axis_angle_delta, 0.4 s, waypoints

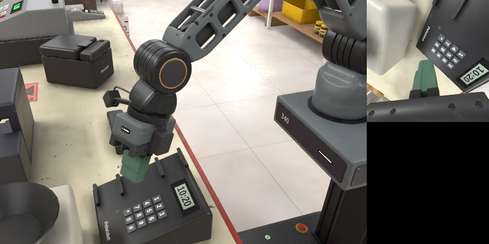R 617 159 996, 34 13 -93, -74 -57 -35, 0. Camera 675 631 1397, -25 -80 -54, -95 30 0

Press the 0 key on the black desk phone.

position: 3.3 -0.3 -6.4; rotation: -0.70 -0.34 0.63 3.2
